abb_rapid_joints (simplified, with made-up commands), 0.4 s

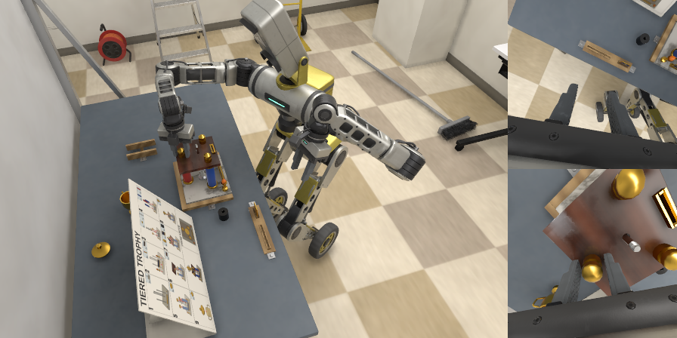R joints 100 36 -83 95 -80 102 -153, 453 -145 169, 0 0 -100, -56 83 0, 34. L joints 120 73 -73 120 -67 109 37, 333 288 293, 28 -9 -95, -29 -96 0, 42. Torso joints 274. Base. Camera 943 733 1106, -47 -49 -73, -69 72 -4
T_ROB_R: MoveAbsJ [100.2,35.9,-83.3,95.1,-80.3,101.8,-153.3], v10, fine, tool0;
T_ROB_R: g_MoveTo 33.8;
T_ROB_L: MoveAbsJ [120.1,72.6,-73.1,119.9,-67.2,109.3,36.9], v10, fine, tool0;
T_ROB_L: g_MoveTo 42.0;
Set_torso [274.5];
Set_base [0.0,0.0,0.0];

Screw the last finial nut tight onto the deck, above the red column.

T_ROB_R: MoveAbsJ [99.7,35.8,-82.7,95.1,-80.8,102.2,-163.0], v10, fine, tool0;
